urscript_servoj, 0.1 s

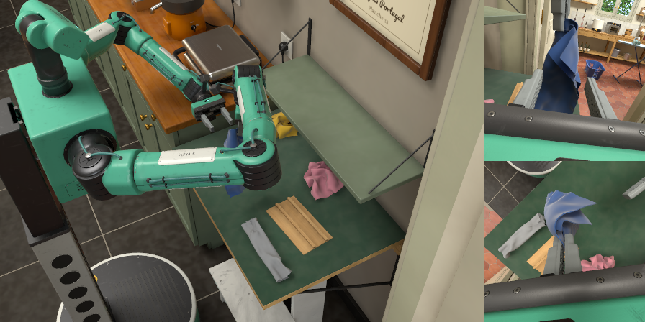R joints 101 36 -99 107 106 -84 -81, 523 -116 339, -13 6 -99, 49 87 -1, 3. L joints 71 45 -102 107 18 30 47, 504 3 281, 0 -100 1, -100 0 1, 58. Torso joints 756. Base. Camera 25 -1251 1504, 28 63 -72, 89 -45 -5
servoj([1.7685, 0.6268, -1.7360, 1.8686, 1.8479, -1.4655, -1.4165]) # right
rq_move(248) # right
servoj([1.2308, 0.7938, -1.7787, 1.8683, 0.3064, 0.5273, 0.8174]) # left
rq_move(119) # left
set_torso([0.756])
set_base([0.000, 0.000, 0.0000])

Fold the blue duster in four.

servoj([1.7657, 0.6181, -1.7354, 1.8613, 1.8477, -1.4818, -1.5326]) # right
rq_move(247) # right
servoj([1.2128, 0.7912, -1.7633, 1.8641, 0.3142, 0.5382, 0.8054]) # left
set_torso([0.758])
